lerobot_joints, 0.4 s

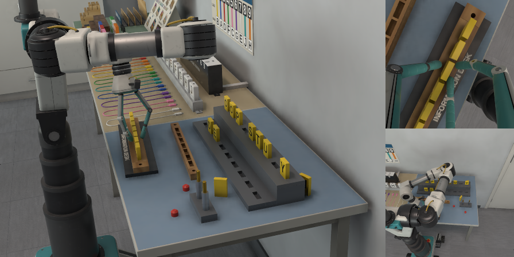R joints 96 17 -105 132 -93 93 122, 247 -64 66, 4 -26 -96, -99 11 -7, 29, tips 0 -24 199, 17 9 198, -16 11 199. Torso joints 325. Base. Camera 72 -1661 813, 20 89 -42, 97 -25 -6
{"j1.pos": 95.6, "j2.pos": 16.9, "j3.pos": -105.0, "j4.pos": 131.8, "j5.pos": -93.3, "j6.pos": 92.8, "j7.pos": 122.1, "grip.pos": 17, "thumb_x.pos": 0.0, "thumb_y.pos": -24.3, "thumb_z.pos": 199.4, "index_x.pos": 16.9, "index_y.pos": 9.4, "index_z.pos": 198.5, "middle_x.pos": -16.4, "middle_y.pos": 11.1, "middle_z.pos": 199.0, "t1.pos": 325.0, "forward.pos": 0.0, "left.pos": 0.0, "turn_left.pos": 0.0}

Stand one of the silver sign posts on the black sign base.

{"j1.pos": 100.3, "j2.pos": 19.1, "j3.pos": -99.2, "j4.pos": 133.5, "j5.pos": -85.6, "j6.pos": 95.4, "j7.pos": 120.6, "grip.pos": 19, "thumb_x.pos": 0.0, "thumb_y.pos": -23.8, "thumb_z.pos": 199.3, "index_x.pos": 19.5, "index_y.pos": 11.2, "index_z.pos": 198.7, "middle_x.pos": -19.7, "middle_y.pos": 11.7, "middle_z.pos": 199.1, "t1.pos": 325.0, "forward.pos": 0.1, "left.pos": 0.2, "turn_left.pos": 0.0}
